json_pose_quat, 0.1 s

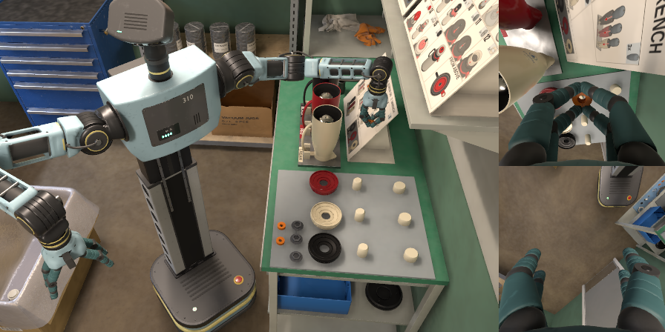R 381 -417 434, 0 0 -100, 0 100 0, 112, tips 19 -66 131, 19 66 131, -19 66 131, -19 -66 131. L 289 669 249, 1 0 -100, 78 63 1, 0, tips 20 3 130, 19 -6 131, -19 -6 131, -19 7 131. Base. Camera 1029 -361 1284, -58 38 -72, 58 81 -4
{"right": {"position": [0.381, -0.417, 0.434], "rotation": [0.001, 0.000, -1.000, -0.001], "gripper": 0.112, "thumb": [0.019, -0.066, 0.131], "index": [0.019, 0.066, 0.131], "middle": [-0.019, 0.066, 0.131], "ring": [-0.019, -0.066, 0.131]}, "left": {"position": [0.289, 0.669, 0.249], "rotation": [0.005, 0.432, 0.902, 0.002], "gripper": 0.000, "thumb": [0.020, 0.003, 0.130], "index": [0.019, -0.006, 0.131], "middle": [-0.019, -0.006, 0.131], "ring": [-0.019, 0.007, 0.131]}, "base": [0.000, 0.000, 0.000]}

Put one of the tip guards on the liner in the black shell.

{"left": {"position": [0.218, 0.708, 0.277], "rotation": [0.000, 0.397, 0.918, -0.001], "thumb": [0.019, -0.001, 0.128], "index": [0.019, 0.002, 0.127], "middle": [-0.019, 0.003, 0.127], "ring": [-0.019, -0.001, 0.127]}}
